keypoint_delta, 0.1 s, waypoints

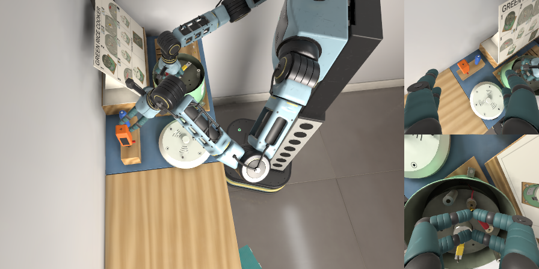R -116 1044 761, -6 100 3, -90 -7 43, 0, tips 19 -6 109, 19 9 110, -19 6 109, -19 -6 109. L -180 804 469, -51 82 27, 46 0 89, 112, tips 19 66 131, 19 -66 131, -19 -66 131, -19 66 131. Base. Camera 1971, 2 90 43, 100 -2 0

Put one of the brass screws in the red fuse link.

R499504499503500498495500502t500502499i500495496m500497498r500503498 L500501500500500500500500500i500500500m500500500r500500500 B500500500
